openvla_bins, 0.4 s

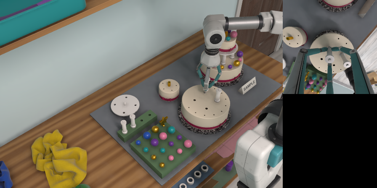R 302 -35 1443, 4 70 71, 67 51 -55, 15, tips 0 -15 199, 11 6 199, -12 6 199. Camera 1158, -4 -70 -71

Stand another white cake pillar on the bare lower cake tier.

129 137 136 128 128 128 0 128 128 128 128 128 128 128 128 128
